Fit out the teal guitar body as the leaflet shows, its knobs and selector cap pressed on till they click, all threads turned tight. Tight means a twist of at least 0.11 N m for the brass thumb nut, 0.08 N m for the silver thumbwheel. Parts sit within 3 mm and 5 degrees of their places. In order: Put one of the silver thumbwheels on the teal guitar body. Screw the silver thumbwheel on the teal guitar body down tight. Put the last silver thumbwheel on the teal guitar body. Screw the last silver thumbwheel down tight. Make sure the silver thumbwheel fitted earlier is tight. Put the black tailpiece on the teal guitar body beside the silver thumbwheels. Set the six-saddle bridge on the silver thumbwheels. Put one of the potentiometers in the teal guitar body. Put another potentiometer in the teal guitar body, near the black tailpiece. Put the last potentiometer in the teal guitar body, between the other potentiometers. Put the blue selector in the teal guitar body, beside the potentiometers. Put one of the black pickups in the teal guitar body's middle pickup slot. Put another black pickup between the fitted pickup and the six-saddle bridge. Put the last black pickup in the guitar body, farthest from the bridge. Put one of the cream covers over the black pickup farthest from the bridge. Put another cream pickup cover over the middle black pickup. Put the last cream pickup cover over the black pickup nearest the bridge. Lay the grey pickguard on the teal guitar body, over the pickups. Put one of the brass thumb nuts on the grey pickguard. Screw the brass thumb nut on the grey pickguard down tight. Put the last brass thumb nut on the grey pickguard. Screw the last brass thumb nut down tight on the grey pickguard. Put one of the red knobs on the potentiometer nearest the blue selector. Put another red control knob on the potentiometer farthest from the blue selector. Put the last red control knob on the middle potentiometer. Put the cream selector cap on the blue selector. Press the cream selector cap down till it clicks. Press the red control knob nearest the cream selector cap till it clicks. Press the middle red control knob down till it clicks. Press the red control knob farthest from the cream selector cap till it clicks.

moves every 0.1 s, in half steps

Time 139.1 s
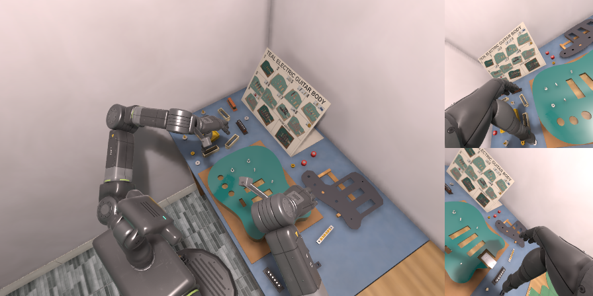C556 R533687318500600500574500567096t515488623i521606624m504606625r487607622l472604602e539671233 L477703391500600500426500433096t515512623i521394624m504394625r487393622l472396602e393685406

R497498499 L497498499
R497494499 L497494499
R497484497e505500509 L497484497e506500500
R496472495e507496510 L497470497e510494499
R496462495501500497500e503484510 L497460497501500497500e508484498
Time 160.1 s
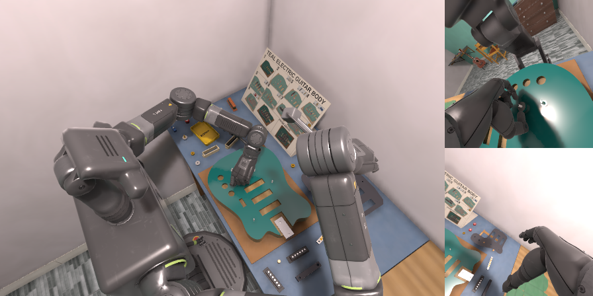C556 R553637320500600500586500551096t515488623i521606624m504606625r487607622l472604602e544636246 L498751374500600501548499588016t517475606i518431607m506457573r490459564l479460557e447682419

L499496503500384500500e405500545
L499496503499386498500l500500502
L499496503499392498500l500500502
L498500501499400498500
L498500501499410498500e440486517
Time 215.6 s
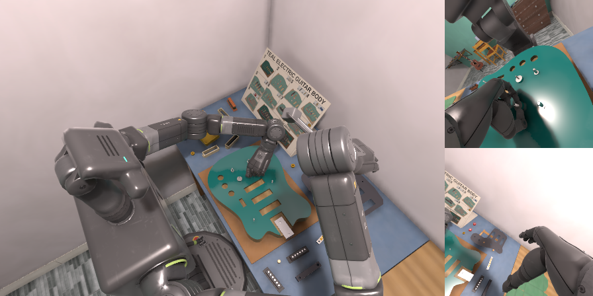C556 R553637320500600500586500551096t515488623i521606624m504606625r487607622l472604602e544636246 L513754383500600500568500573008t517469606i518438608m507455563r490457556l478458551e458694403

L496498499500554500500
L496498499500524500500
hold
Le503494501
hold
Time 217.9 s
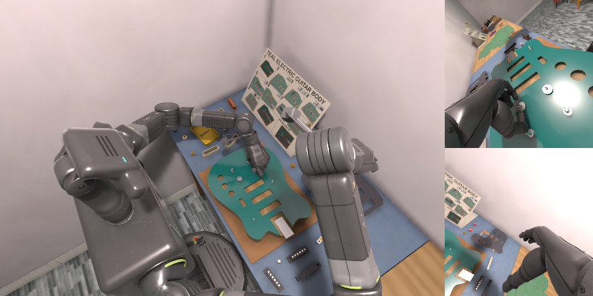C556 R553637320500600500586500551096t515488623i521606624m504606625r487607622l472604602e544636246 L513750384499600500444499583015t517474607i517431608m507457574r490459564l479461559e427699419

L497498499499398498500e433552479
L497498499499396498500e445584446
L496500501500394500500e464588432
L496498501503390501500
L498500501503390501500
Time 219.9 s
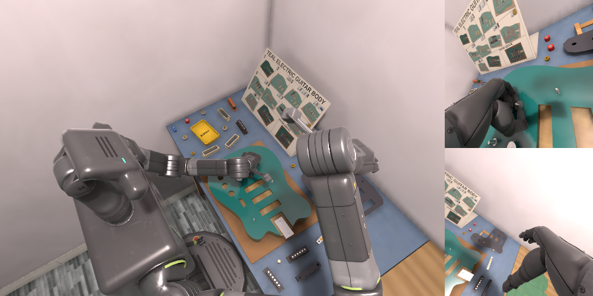C556 R553637320500600500586500551096t515488623i521606624m504606625r487607622l472604602e544636246 L512754384500600500455500411009t518471607i518436608m507457574r490460566l479461560e428730381

L498498501500534500500t499501499i500502499e477490534
L498498501500552500500t500496498i501504497m500500498r500500499l500500498
L500500500498576501500t500494497i501506496m500500497r500500497l501500497
L500500500498596501500t501497499i501503498m500500497
L500496500497606499500t501497499i501505498m500500497r500500497l501499497
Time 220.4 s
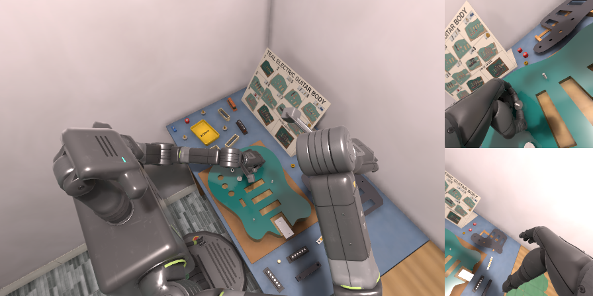C556 R553637320500600500586500551096t515488623i521606624m504606625r487607622l472604602e544636246 L513754385499600500413499450008t517470606i518438607m507457571r490460563l479461557e418725395

L501498497497608499500t501497499i501506498m500500497r500500497
L501498497499606498500t500496498i501508497m500500497l500500498
L501498496499604498500t500495498i501509497m500500497r500500497l500500498
L498498494498602501500t500494498i502509496m500500497l500500498e528438554
L498498492498602501500t500493497i502510495m500500497r500499497l500499498e547430550
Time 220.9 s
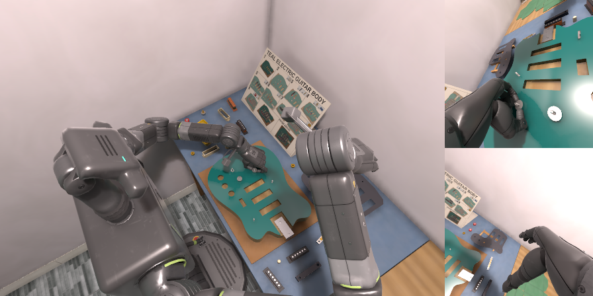C556 R553637320500600500586500551096t515488623i521606624m504606625r487607622l472604602e544636246 L514754385500600501410499544007t517469606i518438608m507457567r490460559l479460554e418709414

L498498494498602501500t501493497m500500497l500499498e562442531
L496498495498604501500r500499498
L496498493498606501500m500499498r500499498
L494498494498608501500l500499499
L494498494500610500500
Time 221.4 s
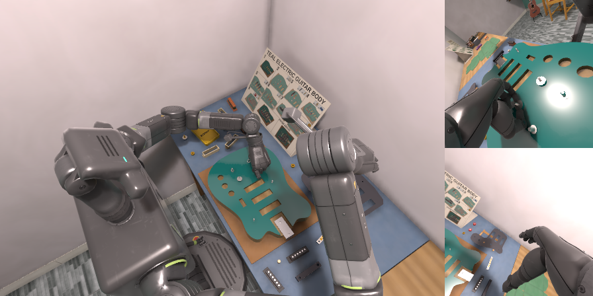C556 R553637320500600500586500551096t515488623i521606624m504606625r487607622l472604602e544636246 L514754384500600500474500597007t517469606i518438608m507456563r490458557l478459552e438699414

L492498494500608500500m500499499r500498499
L491498497501608502500
L491498497501610502500
L491498499501594502500
L492496501501574502500e546472473
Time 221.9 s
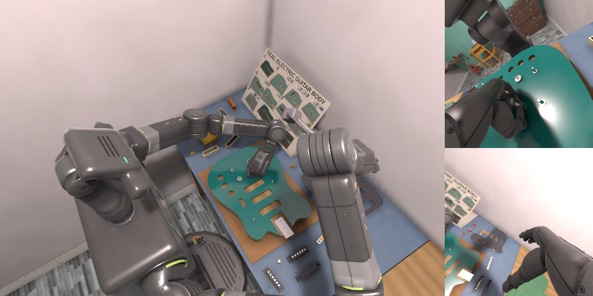C556 R553637320500600500586500551096t515488623i521606624m504606625r487607622l472604602e544636246 L514754383500600499572500570007t517469606i518438608m507455562r490457556l478458551e459693403

L492496501503546501500e527476487
hold
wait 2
Lt501494497i502509495
Lt501497499i501504498
Lt500501500i500499500
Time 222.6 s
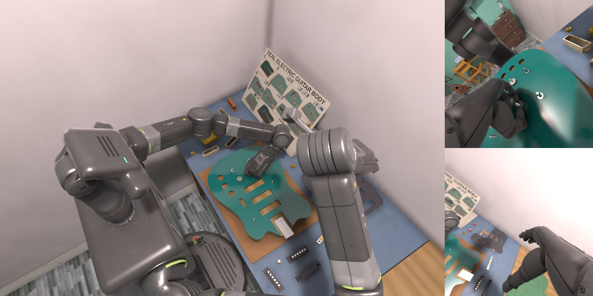C556 R553637320500600500586500551096t515488623i521606624m504606625r487607622l472604602e544636246 L514754383500600500584500554007t517469606i518438608m507455562r490456556l478458551e463690402

L493496504501496502500
L493498504500492500500t500502500i500498500
L494498502500484500500t500502500i500498500
L496494501500468500500t500504500i499496499
L498490501500450500500t500506500i499495499m500501505r500502504l501502502
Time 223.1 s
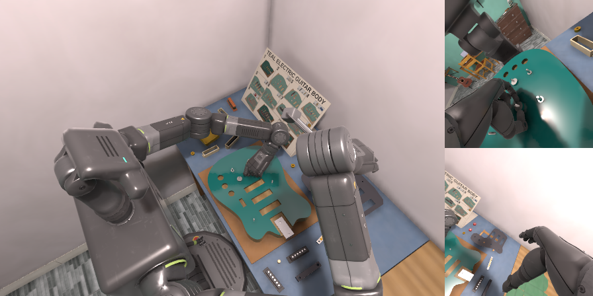C556 R553637320500600500586500551096t515488623i521606624m504606625r487607622l472604602e544636246 L513753383500600500576500565013t517472607i518435609m507455562r490456556l478458551e461691403

L498486501502424499500t500504499m500502507l500501503
L498484501500404500500t500501500i500499500m500501508r500502507l501502506e431516547
L499486503500394500500m500500507r500501504
L499490504500390500500t500498500l500501502
L499494503500390500500m500500503r500500502l500500502
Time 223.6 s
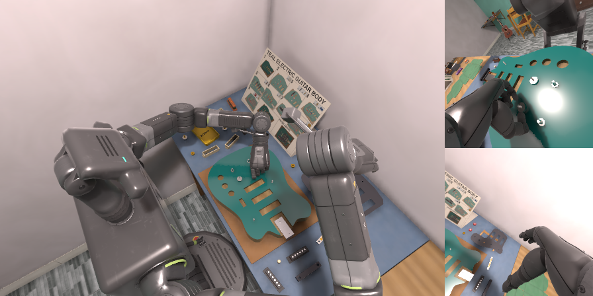C556 R553637320500600500586500551096t515488623i521606624m504606625r487607622l472604602e544636246 L514751384499600501501499600016t517475607i517432608m507456573r490459562l479461557e442696414

L499496503499392498500
L498498501499394498500r500500502
L496498501499398498500r500500502l500500502
L497498499499402498500e434536491
L497498497499400498500r500501501e446578454
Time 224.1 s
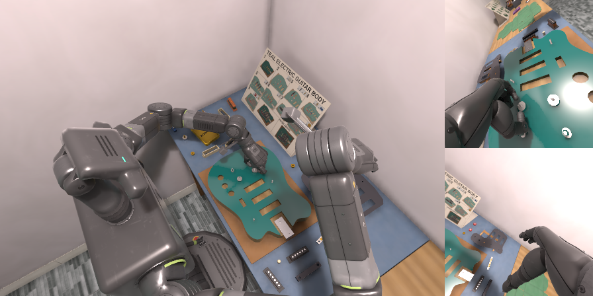C556 R553637320500600500586500551096t515488623i521606624m504606625r487607622l472604602e544636246 L513750384499600500419500558015t517474606i517432608m507456574r490459565l478461559e420701419

L497500499500394500500r500501501l501500500e461596429
L496500501503390501500
L496500501503390501500
L498504501502390499500
L497510499502390499500
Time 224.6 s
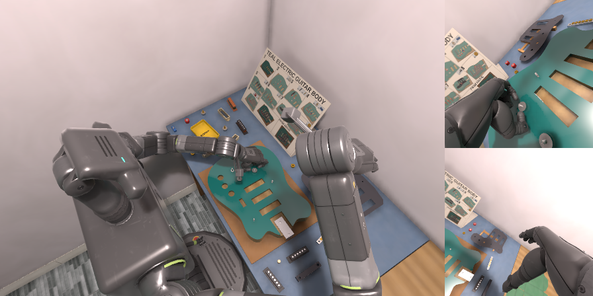C556 R553637320500600500586500551096t515488623i521606624m504606625r487607622l472604602e544636246 L513751385500600499407500463015t517474606i517432608m507456574r490460566l479461559e417721400

L497514497503392501500
L494514495501406502500
L494510495501426502500
L497506497501456502500
L497502499501482502500
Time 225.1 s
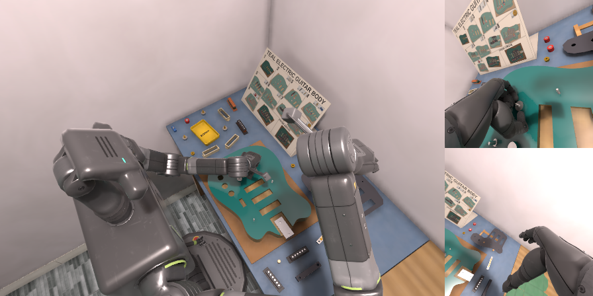C556 R553637320500600500586500551096t515488623i521606624m504606625r487607622l472604602e544636246 L512754384501600499456500410015t517474606i517432608m507456574r490460566l479461559e428730381

hold
hold
Lt500499500i500501500
Lt501495500i501505500
L499498498500502500500
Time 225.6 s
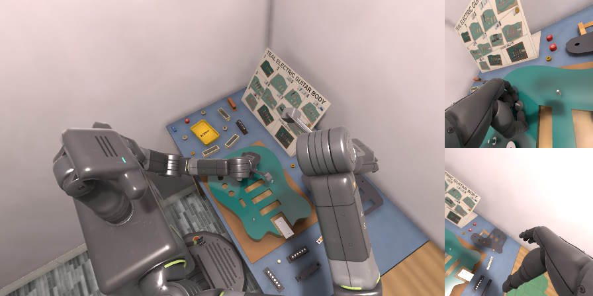C556 R553637320500600500586500551096t515488623i521606624m504606625r487607622l472604602e544636246 L512754384500600500458500409011t517472606i518434608m507456574r490460566l479461559e428730381

L497498499500506500500t500496500i500505500
L498498501500512500500t500501500i501505500
L498500501500518500500t500503500i500501500
L498498501500534500500t500499499i501503498r500500499
L498498501500552500500t500494497i501506496m500500497r500500497l500500497
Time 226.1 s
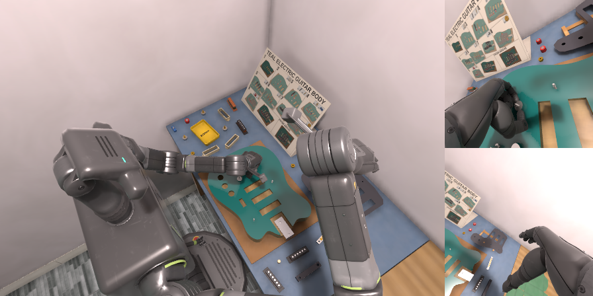C556 R553637320500600500586500551096t515488623i521606624m504606625r487607622l472604602e544636246 L512754384500600500444500417010t518472606i518437608m507456574r490460566l479461559e426729384

L499498503500576500500t500491496i501509495
L501498502500596500500i501508496m500500497r500500497e448460588
L500498500499606498500t501492497i502510496m500500497r500500497l501500498
L500498500497608499500m500500497l501499498
L500498500498606501500m500500497r500500497l501499498
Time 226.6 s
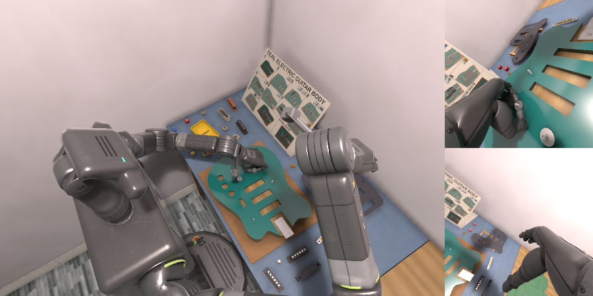C556 R553637320500600500586500551096t515488623i521606624m504606625r487607622l472604602e544636246 L513754385499600500400499498007t518469606i518438608m507456569r491460561l479460555e415718405

L499500498498602501500t500493497m500500497r500500497l500500498
L499500496497600499500
L499500496497600499500m500500497r499499497l500500498e544434545
L497500497500600500500e561440533
L497500497500602500500
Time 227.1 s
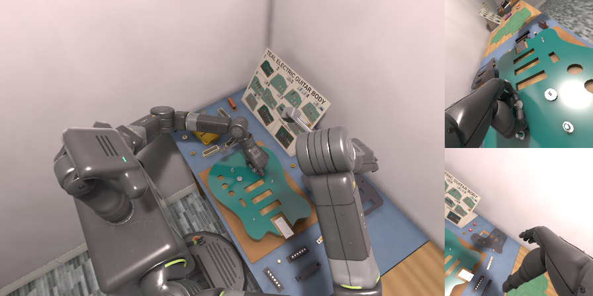C556 R553637320500600500586500551096t515488623i521606624m504606625r487607622l472604602e544636246 L514754384500600501438499579007t518469606i518438608m507456565r490460557l479460552e424702418

L497500497500604500500m500499498r500499499l500499499
L496500495498608501500
L494500495500608500500
L494500495500608500500r500498499l500499499
L494500495500608500500
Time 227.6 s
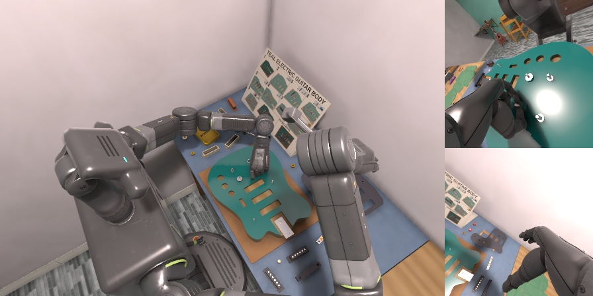C556 R553637320500600500586500551096t515488623i521606624m504606625r487607622l472604602e544636246 L514754383500600500532500595007t517469606i519438608m507455563r490458556l478458551e447697410

L493500498500608500500
L493500498503596501500e568470457
L493498498503574501500
L494498500500546500500e529480485
L494500502500520500500
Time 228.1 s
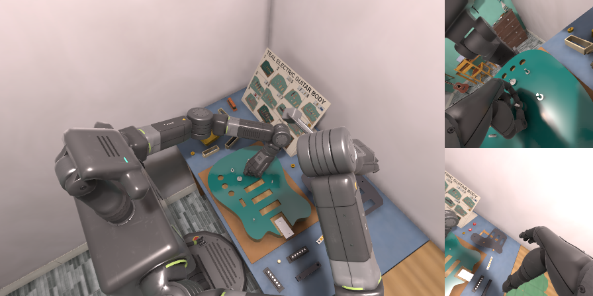C556 R553637320500600500586500551096t515488623i521606624m504606625r487607622l472604602e544636246 L513754383500600499583501556007t517469607i519439608m507455563r490457556l478458551e462691402

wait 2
L496500501
Lt501496498i501505498
Lt500501500i500501500
L496500501502498499500i500499500
L496500501502496499500t500502500i500498500
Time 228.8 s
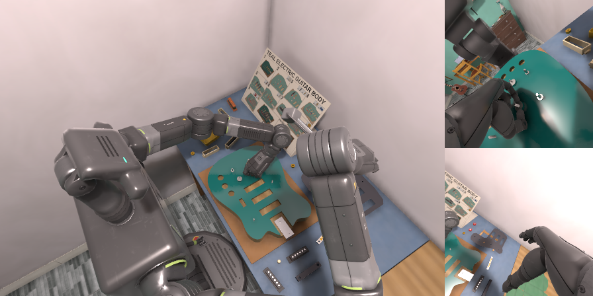C556 R553637320500600500586500551096t515488623i521606624m504606625r487607622l472604602e544636246 L513754383499600500584501554009t517470607i519438609m507455563r490457556l478458551e463690401

L496498501501492497500t500502500i500497500
L498496501499484498500t500504500i500496499
L498492501500468500500t500506501i499494499m500501505r500502503l500501501
L498490501500450500500t500504499i499496499m500501506r500502506l501502505
L499486503500424500500t500501500m499500507r500501505l500502504
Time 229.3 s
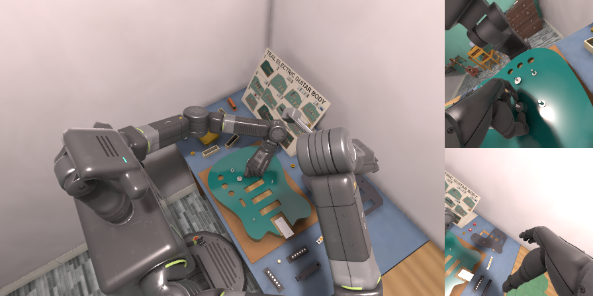C556 R553637320500600500586500551096t515488623i521606624m504606625r487607622l472604602e544636246 L513753383500600500564500577017t517476607i518431608m507456568r490459560l479460554e459692405

L499484503500402500500i499500500m499500506r500501503l501502506
L499486503499394498500t500498500m500500505r500500502e413518551
L499490503499392498500r500500502l501501504e404516549
L499494503499390498500m500500502r500500502l500500502e404516541
L499498503500392500500r500500502
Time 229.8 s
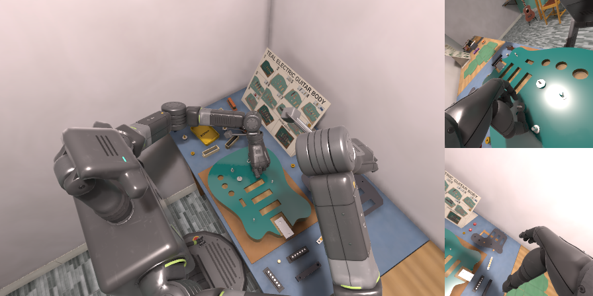C556 R553637320500600500586500551096t515488623i521606624m504606625r487607622l472604602e544636246 L513751384499600500480500598016t517475607i517432608m506456574r490459563l479461559e437696417

L499498503500396500500r500500502
L498498501499400498500r500500502
L497498499499400498500e431542488
L497498497499398498500e443584453
L496500499502394499500e459598429
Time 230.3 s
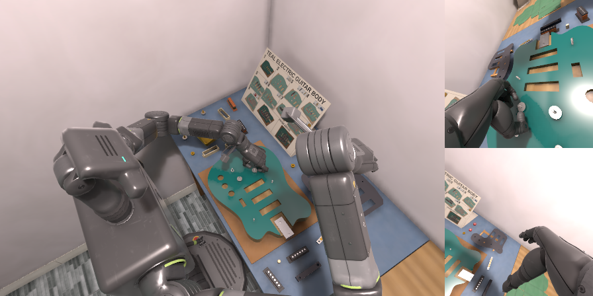C556 R553637320500600500586500551096t515488623i521606624m504606625r487607622l472604602e544636246 L513751384500600499406500533015t517474607i517432608m506456574r490460566l479461559e417706416

L496498501502392499500
L496500501502390499500
L498504501501390502500
L497510499501388502500
L497514497503390501500
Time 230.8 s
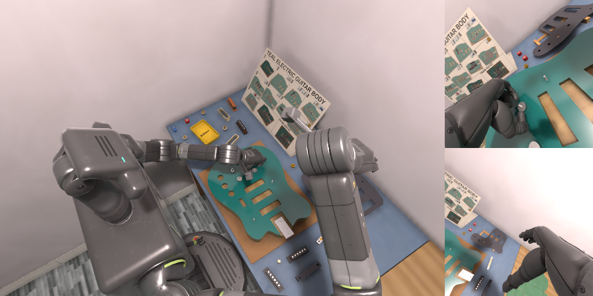C556 R553637320500600500586500551096t515488623i521606624m504606625r487607622l472604602e544636246 L513752385500600499422500437015t517474607i517432608m506456574r490460566l479461559e419724396

L494514495503406501500
L494510495501428502500
L495508497501454502500
hold
L497500499
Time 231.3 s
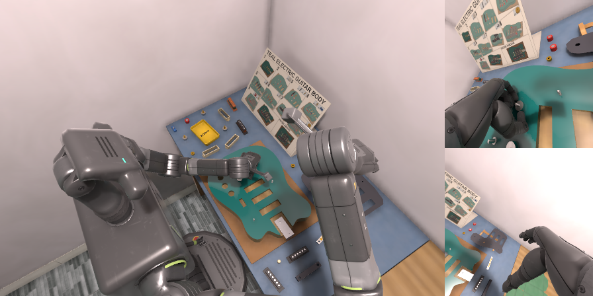C556 R553637320500600500586500551096t515488623i521606624m504606625r487607622l472604602e544636246 L512754384500600500458500409015t517474607i517432608m506456574r490460566l479461559e428730381

hold
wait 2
Lt500496500i500504500
Lt500495500i500505500
L498498501500502500500
L498498501500506500500i500505500
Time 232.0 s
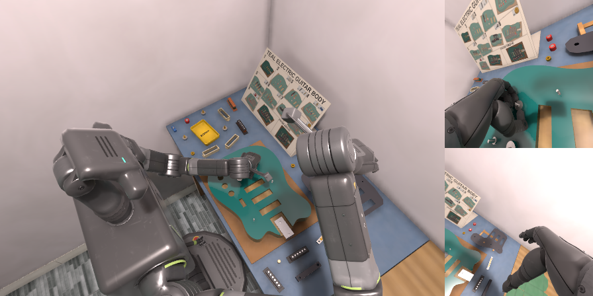C556 R553637320500600500586500551096t515488623i521606624m504606625r487607622l472604602e544636246 L512754384500600500458500409010t517471607i517435608m506456574r490460566l479461559e428730381

L498498501500512500500t500503500i501505500
L498498501500518500500i500503500
L498498501500534500500t500498498i500503498
L498498501500552500500t501494497i501506496m500500497r500500497l501500498
L500500500500576500500t501491496i502508495l501500497e453474570
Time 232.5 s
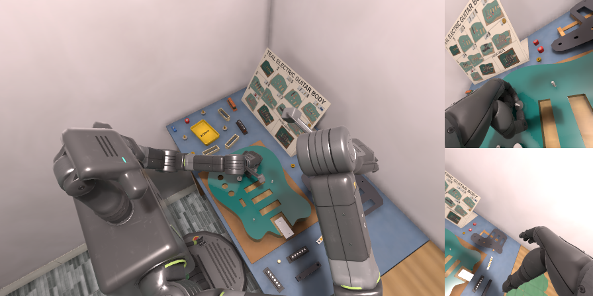C556 R553637320500600500586500551096t515488623i521606624m504606625r487607622l472604602e544636246 L512754385499600500436500424008t517470606i518438608m506456573r490460565l479461559e423728387

L502498499498596501500t500496499i501505498m500500497
L502498499497606499500t500498499i501504498m500500497r500500497l501500497
L501498497497608499500m500500497
L499500498499606498500m500500497r499500497l500500498
L499498496500604500500t501497499i501507497m500500497r499500497l500500498
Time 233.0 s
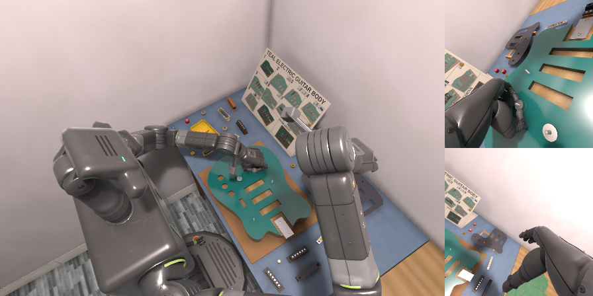C556 R553637321500600500586500551096t515488623i521606624m504606625r487607622l472604602e544636246 L513754385500600500400500508007t517469605i518437608m506456568r491460561l480461555e415715409

L498498494498600501500t501496498i501508496m500500497l500500498
L498498494498600501500t501495498i502509496m500500497r500499497l500499498e546434544
L498498494498600501500m500500497e560440531
L496498495498600501500l500499499
L496500493498606501500m500499498r500499499l500499499
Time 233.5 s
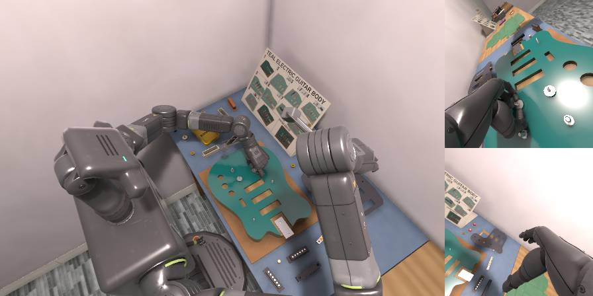C556 R553637320500600500586500551096t515488623i521606624m504606625r487607622l472604602e544636246 L514754384500600500438499578007t517469606i518437608m506456564r490459557l479460552e427701417

L494500494500608500500i501510495
L492498494500608500500r500499499l500499499
L492500494501610502500r500499499l500499499
L492500496501610502500
L491498497501610502500
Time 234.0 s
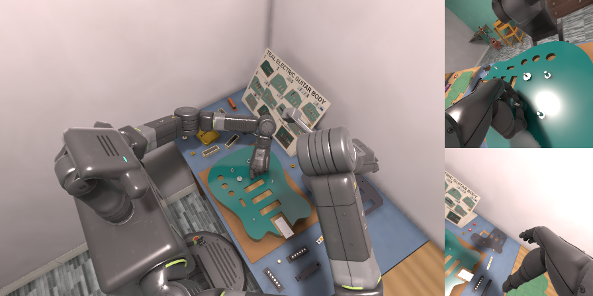C556 R553637320500600500586500551096t515488623i521606624m504606625r487607622l472604602e544636246 L514754383501600500540500591007t517469606i518437608m506455563r490458556l478458551e452696408

L489498497501598502500e571472459
L491498499501576504500e549472470
L492498501503548503500e530480482
L492498502503520501500
hold
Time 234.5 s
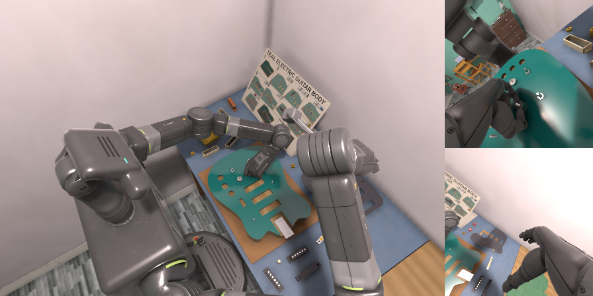C556 R553637320500600500586500551096t515488623i521606624m504606625r487607622l472604602e544636246 L514754383500600500584500554008t518469606i518438608m506455563r490458556l478458551e463690402

hold
Lt500494498r499499500
Lt500497499i501504498
Lt500501500i500500501r500501500
L492500502501498502500i500499500r501501500
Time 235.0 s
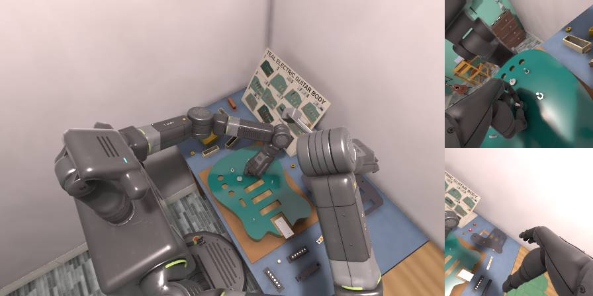C556 R553637320500600500586500551096t515488623i521606624m504606625r487607622l472604602e544636246 L514754383500600500584500554008t517469606i518437608m506455563r490457556l478458551e463690402

L492500502501496502500t501502500i500498500
L494498502500492500500t501502500i500497499
L496496501500486500500t500504500i499496499
L496494501503468501500t500505500i499496499m500501505r500502502l500501501
L498490501503448501500m500501506r499501506l501502505
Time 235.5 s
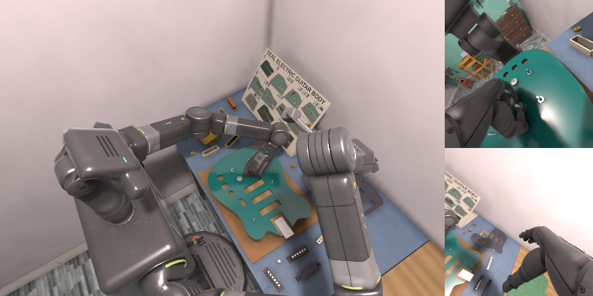C556 R553637320500600500586500551096t515488623i521606624m504606625r487607622l472604602e544636246 L513754383500600500576500565015t517474606i517433607m506456564r491459556l478458551e461691403

L498486501500424500500t500501500m500500506l500502504
L499484503499404498500t500499500m500500506r500500504l501501506e429516548
L499486504499392498500m500500505r500500502e414516553
L499490504500392500500m500500504r500500502l501500504
L497494503500390500500m500500502r500500502l500500502
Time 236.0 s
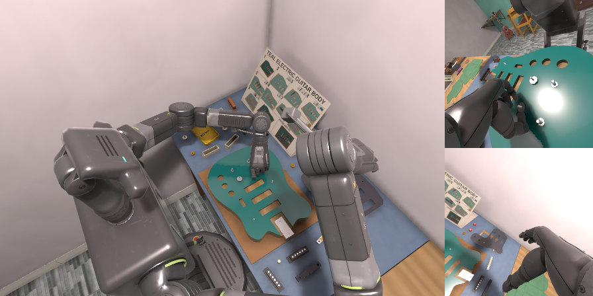C556 R553637320500600500586500551096t515488623i521606624m504606625r487607622l472604602e544636246 L513751384499600501501499600016t517475606i517432607m506456573r490459563l479461558e442695415

L498496501499390498500r500500502
L498498501499396498500m500500501r500500502
L498498501499400498500r500500502
L497498499499400498500e434538491
L497498497499400498500e446580454
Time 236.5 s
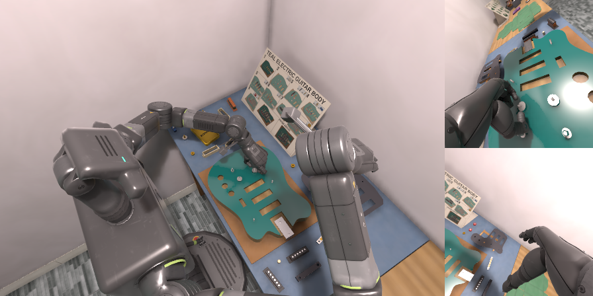C556 R553637320500600500586500551096t515488623i521606624m504606625r487607622l472604602e544636246 L513750384500600500418500558016t517475606i517431607m506456574r490460566l478461559e420700419

L496500499500394500500e461596431
L497498503501392502500
L496500501503390501500e505570425
L498504501502390499500
L497510499502390499500
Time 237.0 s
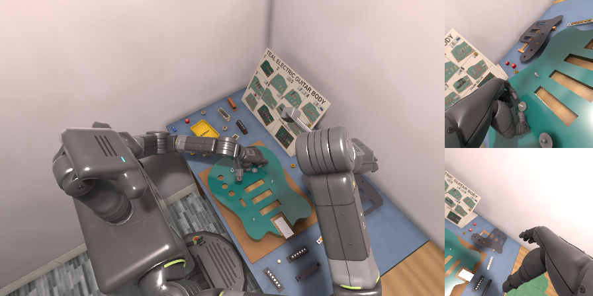C556 R553637320500600500586500551096t515488623i521606624m504606625r487607622l472604602e544636246 L513751385500600499407500464016t517475606i517431607m506456574r490459566l478461559e417721400

L495514497501390502500
L494514495501404502500e558536419
L496512495501426504500e550520438
L497506497503456503500e534508462
L497502497501482502500
